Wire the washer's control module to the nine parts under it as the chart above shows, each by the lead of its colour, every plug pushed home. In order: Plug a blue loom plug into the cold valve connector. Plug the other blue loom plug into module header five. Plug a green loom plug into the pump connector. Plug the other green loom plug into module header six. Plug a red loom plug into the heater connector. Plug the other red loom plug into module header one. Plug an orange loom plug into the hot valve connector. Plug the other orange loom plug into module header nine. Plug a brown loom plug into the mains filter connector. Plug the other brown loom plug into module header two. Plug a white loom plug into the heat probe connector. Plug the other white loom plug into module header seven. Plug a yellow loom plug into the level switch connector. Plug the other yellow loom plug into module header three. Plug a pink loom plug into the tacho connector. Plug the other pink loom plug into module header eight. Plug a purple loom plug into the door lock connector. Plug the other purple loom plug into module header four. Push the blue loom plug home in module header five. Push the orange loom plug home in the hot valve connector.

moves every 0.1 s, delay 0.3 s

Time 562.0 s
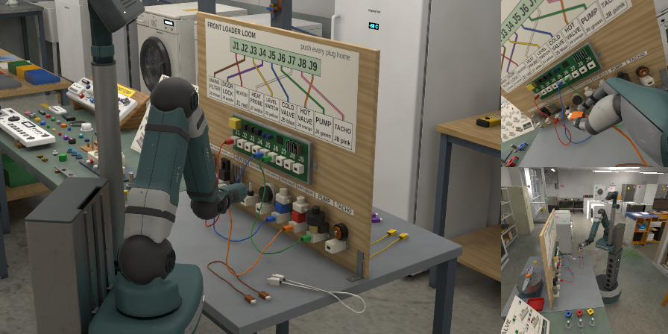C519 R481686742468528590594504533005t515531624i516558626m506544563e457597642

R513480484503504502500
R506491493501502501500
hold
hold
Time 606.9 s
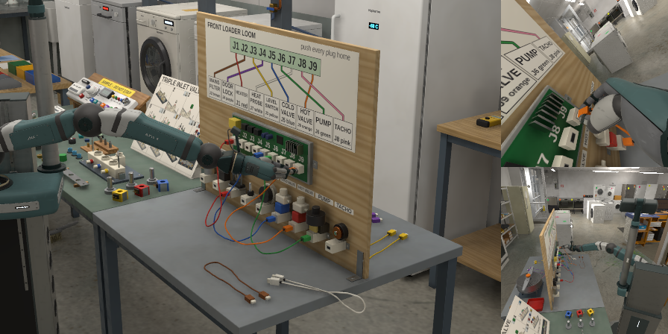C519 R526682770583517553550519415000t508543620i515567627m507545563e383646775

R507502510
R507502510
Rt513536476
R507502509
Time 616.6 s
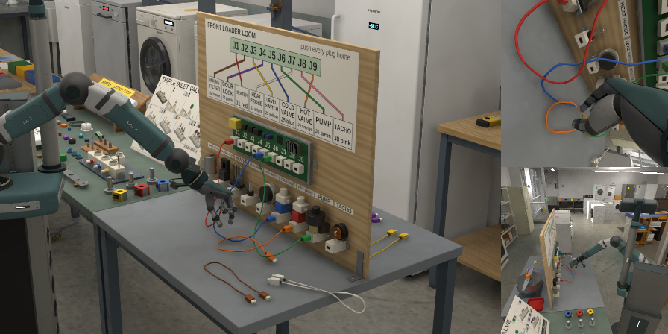C519 R479728779524589461585500552010t515529624i515564625m506544574e374626782

R505520502
R503513501
R501507500
hold
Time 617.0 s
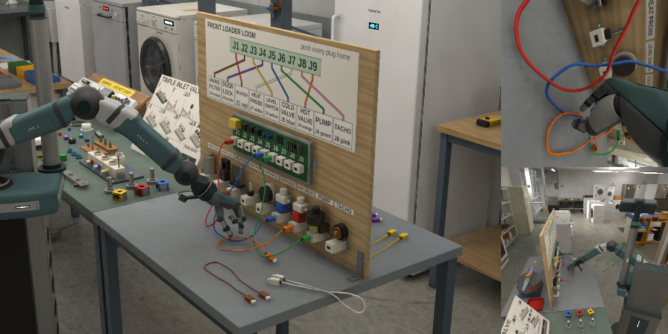C519 R486737783528587459582500557010t515529624i515565625m506544574e380637784

hold
hold
R500499500t500503500i500498500
Rt500505499i500496499m500500498
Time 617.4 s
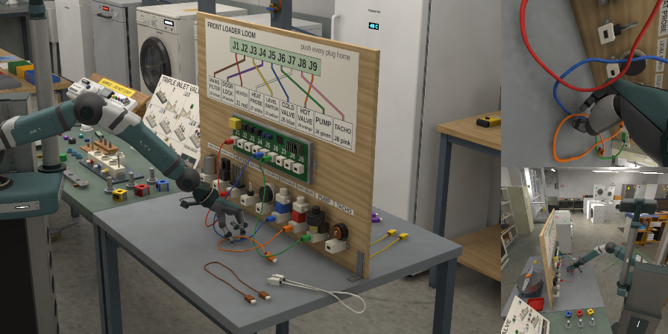C519 R487743783529586459582500557010t515529624i515565625m506544574e381640784

R500499500t500506500i500496500m500500501
Ri500496500m500500501
hold
Rt500502499i500498499m500500499
Rt500504499i500497499m500500497
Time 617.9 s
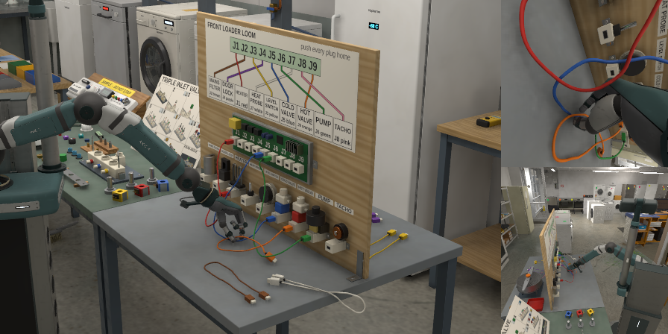C519 R487742783529586459582500557005t515533624i515562625m506544573e381640784

Rt500502500i500499500m500500499
Rt500502500i500498500m500500499
Rm500500498
Rt500498501i500501501m500500502
Rm500500502
Rt500504500i500497500
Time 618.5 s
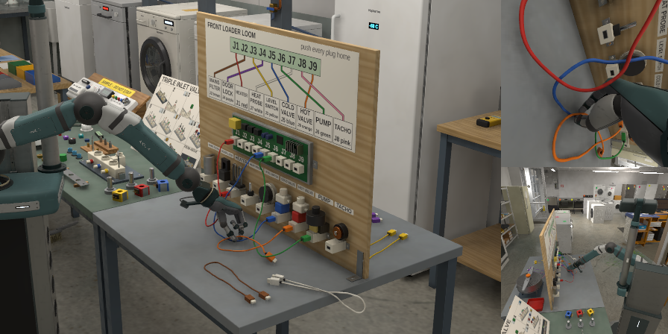C519 R487742783529586459582500557000t515538624i516557625m506544573e381640784

Rt500506500i500495500
Rt500506500i501495500
Rt500506500i501495500
Rt500506500i501494499
Rt500506499i501493498
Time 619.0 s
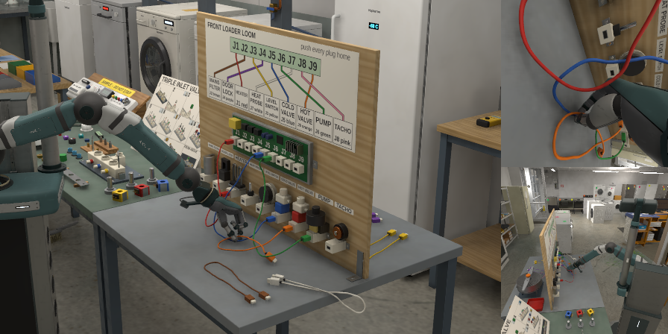C519 R487742783529586459582500557000t515540625i516555626m506544574e381640784

Rt500504498i501495498
Rt500508497i501491497m500500498
Rm500500497
Rm500500497
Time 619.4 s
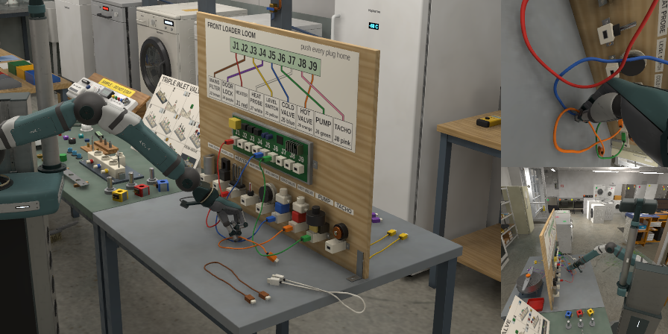C519 R487742783529586459582500557000t515542626i516554626m506544574e381640784

Rm500500497
Rm500500497
hold
R500498500
R501491498
R502484495500501500500
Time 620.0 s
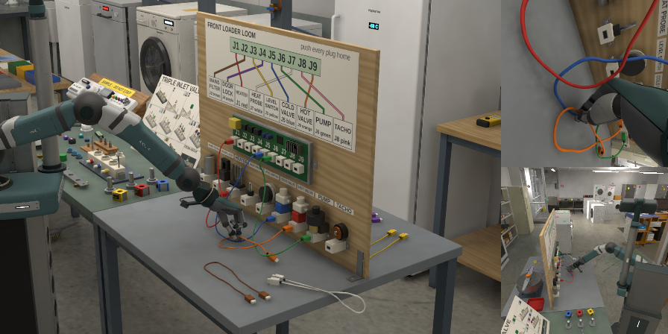C519 R487742783529587459582500557000t515542625i516553626m506544570e381640784

R503480493
R503481494500501500500
R501488496
R500496498
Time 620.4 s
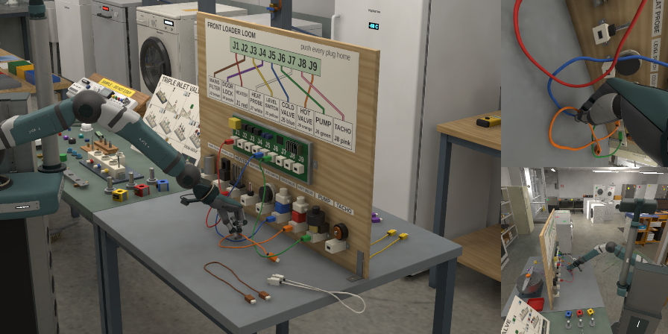C519 R487740782529586459582500557000t515542625i516553626m506544569e380638783

hold
hold
hold
R501489496500501500500
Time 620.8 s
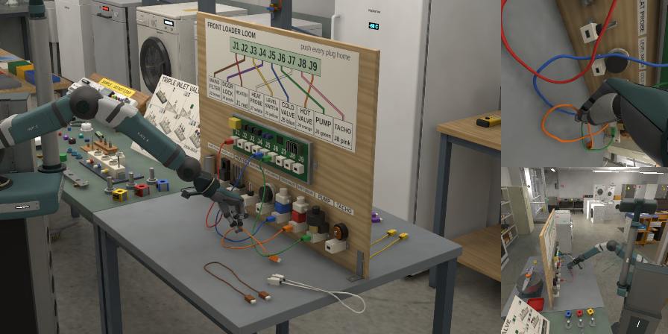C519 R488734780528586458583500556000t515542625i516553626m506544569e379635783

R502478492
R503472489500502500500
R503471488500502500500
R504471487500502500500
